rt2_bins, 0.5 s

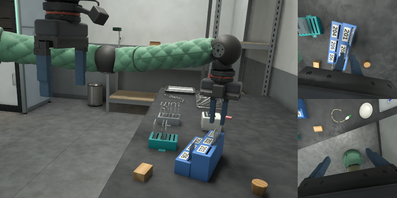R 687 -19 287, 0 0 -100, 0 -100 0, 110. L 996 307 150, 0 1 -100, 98 -20 0, 20. Camera 973 -468 392, -23 94 -24, 97 25 5

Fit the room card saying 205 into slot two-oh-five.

0 128 128 128 128 128 128 0 137 168 125 126 129 128 209
